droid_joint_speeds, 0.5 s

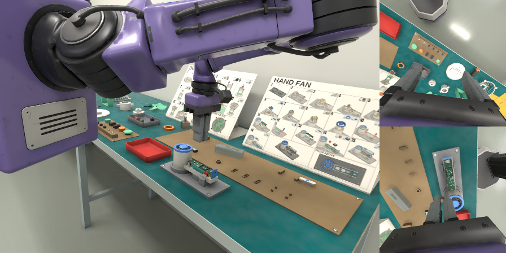R joints 139 69 36 130 71 89 138, 390 -273 112, 1 0 -100, -92 38 -1, 11. L joints 151 40 39 89 -13 -109 63, 509 280 330, 0 0 -100, 0 100 0, 94. Torso joints 697. Base. Camera -196 -498 342, 87 38 -31, 42 -90 6

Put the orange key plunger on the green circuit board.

[-0.08, 0.10, -0.12, 0.12, -0.19, -0.10, 0.12, 1.00, 0.01, 0.00, 0.00, 0.01, 0.00, 0.00, 0.00, 0.00, 0.000, 0.000, 0.000, 0.000]
